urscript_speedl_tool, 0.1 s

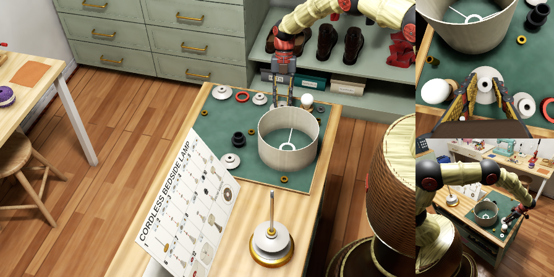R 163 1328 1339, -6 90 -42, -99 0 14, 34. Base. Camera 1383, -7 75 66, 100 9 0

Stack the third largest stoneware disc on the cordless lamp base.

speedl(in_tool([0.038, 0.020, -0.080, 0.02, 0.01, 0.01]), a=5)
rq_move(209)
set_base([0.000, 0.000, 0.00])
